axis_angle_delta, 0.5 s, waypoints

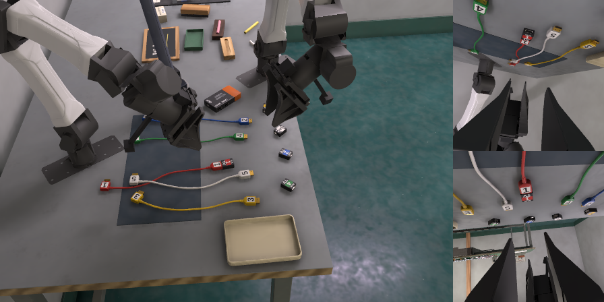R 279 -99 105, 25 69 -68, -94 33 -2, 36. L 345 75 127, -24 -76 -61, 95 -31 1, 40. Camera 933 -451 805, -59 39 -71, 59 81 -4

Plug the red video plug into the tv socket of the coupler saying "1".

done
